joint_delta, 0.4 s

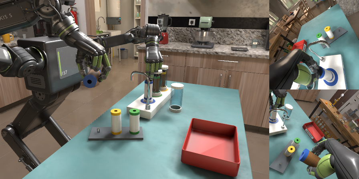R joints 146 68 -116 113 105 -72 22, 425 -269 252, -1 0 -100, 92 39 -1, 30, tips 15 22 124, 24 67 125, 6 67 125, -10 43 56, -22 41 51. L joints 103 43 -88 100 106 -62 -7, 481 80 162, 0 -1 -100, -43 90 -1, 6, tips 15 -33 124, 23 -54 126, 6 -53 125, -10 -43 56, -22 -42 51. Torso joints 341. Base. Camera 776 -760 432, -38 86 -35, 92 40 1

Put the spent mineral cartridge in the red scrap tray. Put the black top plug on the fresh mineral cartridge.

R501500500501500499500485t502515496i498493498m500492497r500500500l500500500 L502499498500500494501494t502490497i499508497m500502499r500500500l500500500 B500500500
